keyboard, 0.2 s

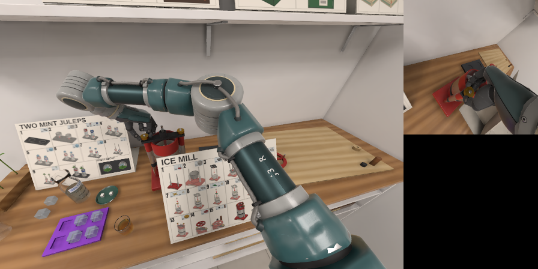R -216 308 398, 0 100 1, 75 -1 66, 22, tips 16 28 124, 24 63 125, 6 66 126, -10 43 56, -22 42 51. Base. Head -14 37. Camera 573, 0 61 79, 100 0 0

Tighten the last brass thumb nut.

> f1 q8 z2 thumb -1 -1 0 index 0 1 0 middle 0 3 0
